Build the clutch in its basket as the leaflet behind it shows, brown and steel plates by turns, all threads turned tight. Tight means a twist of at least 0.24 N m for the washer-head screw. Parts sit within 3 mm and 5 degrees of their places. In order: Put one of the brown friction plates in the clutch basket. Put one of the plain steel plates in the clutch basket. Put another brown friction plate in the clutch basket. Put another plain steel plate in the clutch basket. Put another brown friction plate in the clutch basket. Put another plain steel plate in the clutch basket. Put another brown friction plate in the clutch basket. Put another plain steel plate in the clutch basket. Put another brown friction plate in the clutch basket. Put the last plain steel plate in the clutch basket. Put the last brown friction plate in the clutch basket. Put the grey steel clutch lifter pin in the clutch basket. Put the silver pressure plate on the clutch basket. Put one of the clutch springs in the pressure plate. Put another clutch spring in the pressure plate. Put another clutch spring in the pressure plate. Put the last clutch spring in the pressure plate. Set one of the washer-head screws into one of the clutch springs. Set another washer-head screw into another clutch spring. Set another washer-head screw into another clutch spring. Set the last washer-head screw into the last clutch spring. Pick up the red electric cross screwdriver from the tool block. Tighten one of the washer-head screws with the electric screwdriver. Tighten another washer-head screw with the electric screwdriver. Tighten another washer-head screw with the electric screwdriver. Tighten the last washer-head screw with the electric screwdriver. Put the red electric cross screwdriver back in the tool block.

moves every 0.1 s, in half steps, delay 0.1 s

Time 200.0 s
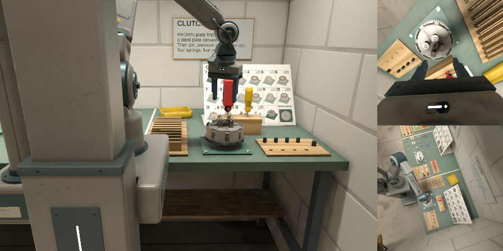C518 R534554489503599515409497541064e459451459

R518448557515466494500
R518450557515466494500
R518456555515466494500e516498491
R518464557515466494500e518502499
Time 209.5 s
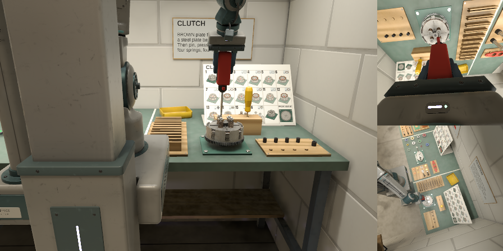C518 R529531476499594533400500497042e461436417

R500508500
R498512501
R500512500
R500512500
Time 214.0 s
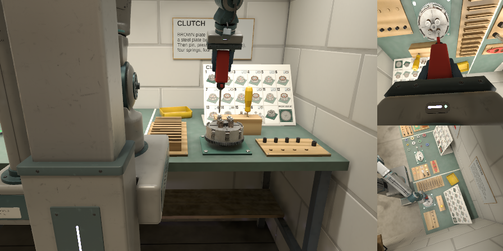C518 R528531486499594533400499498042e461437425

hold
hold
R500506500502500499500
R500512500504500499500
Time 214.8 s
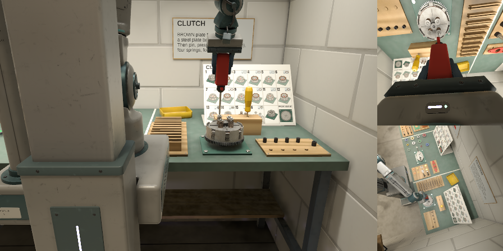C518 R529533486499594535400500498042e460438428

R498516501
hold
hold
hold
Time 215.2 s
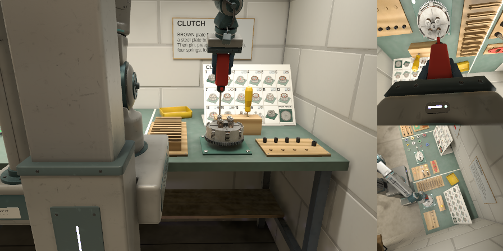C518 R529533486499594535400500498042e460438428

R499516502
hold
R501516502
hold
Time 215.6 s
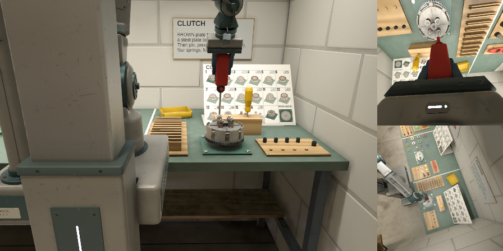C518 R529534486499594535400500498042e461438428

hold
R498516501
hold
hold
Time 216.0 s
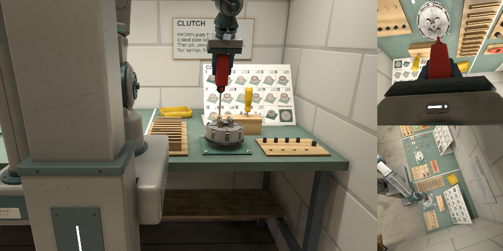C518 R529534486499594535400500498042e461438428

R501516502
hold
R499516502
hold
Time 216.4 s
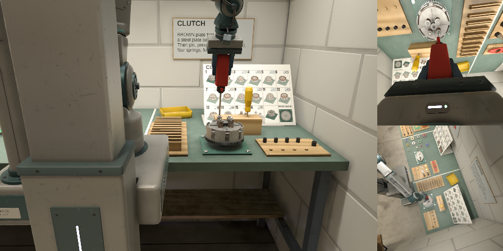C518 R529534486499594535400500498042e461438428

R498516501
hold
hold
R501516502
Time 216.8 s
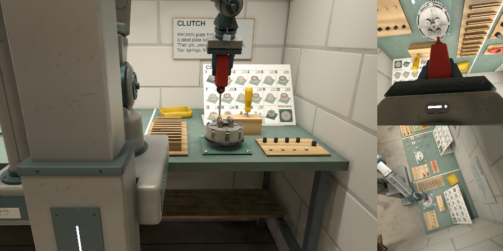C518 R529534486499594535400500498042e461438428

hold
hold
R498516501
R498516501499500498500
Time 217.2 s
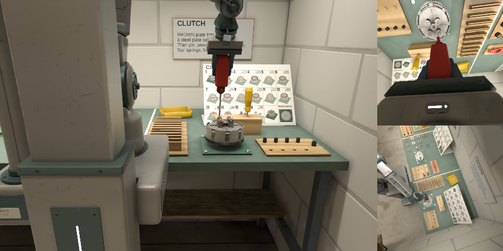C518 R529534486499594535400500498042e461438429

hold
hold
hold
hold
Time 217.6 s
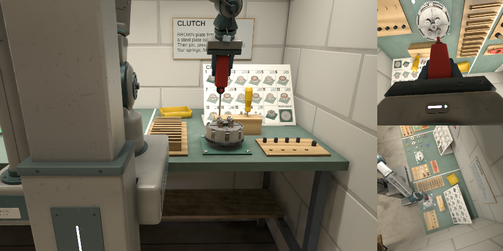C518 R528535486499594535400501495042e461438428

R502514501
hold
hold
hold
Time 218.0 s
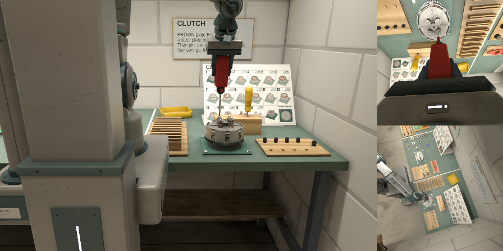C518 R528535486499594535400500496042e461438428

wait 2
R500508500500500500500
R500498500500496500500
R500482500500496500500
R503468497
R517474481500502500500
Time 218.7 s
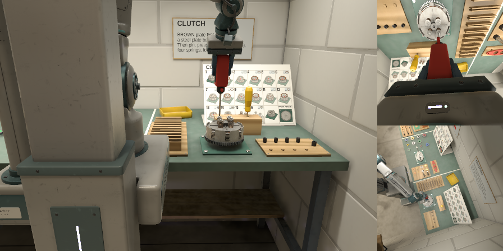C518 R529532486498594535400500493042e461438426

R534490467500504500500
R545500460500506500500
R541502461500506500500
R526500474
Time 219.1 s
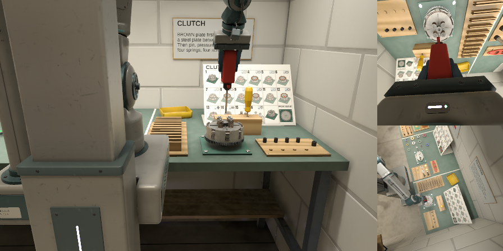C518 R536531479499594535400500497042e463438428

hold
hold
hold
R500506500
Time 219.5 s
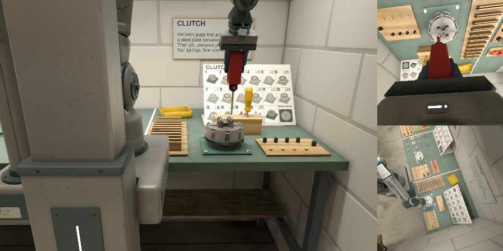C518 R538531477499594535400500498042e463438429

R498514501498500501500
R498516501
R500514500
R499512498
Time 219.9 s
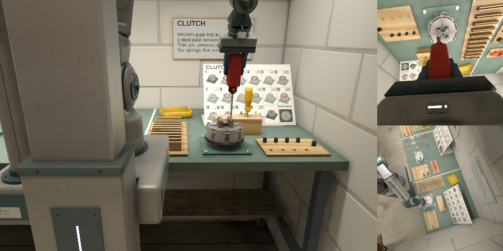C518 R538533477499594534400500498042e464439431

R500516500
R499518502
hold
hold
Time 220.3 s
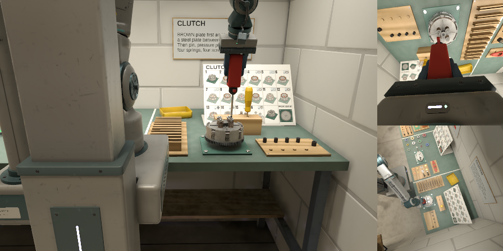C518 R538533477499594534400500497042e464439431

hold
R500520500
hold
hold
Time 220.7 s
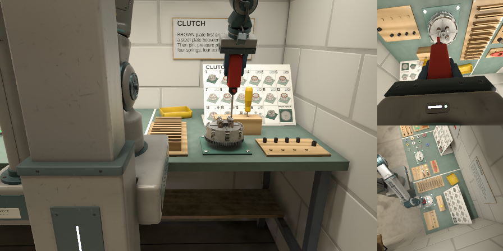C518 R538533477499594535400500498042e464439431

R499520502
hold
hold
hold
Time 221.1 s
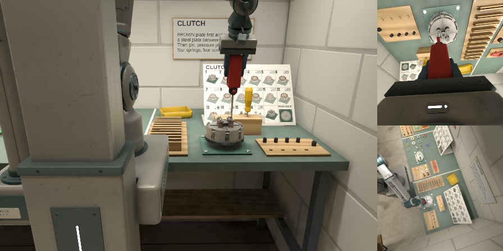C518 R538534477499594535400500498042e464439431

hold
R498518501
hold
hold
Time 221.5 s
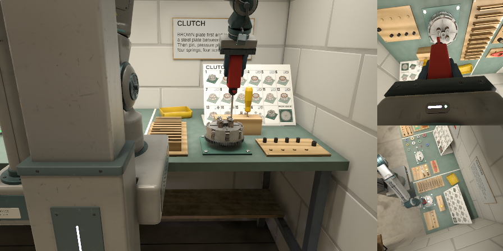C518 R538534477499594535400500498042e464439431

R499518502
hold
hold
R500518500
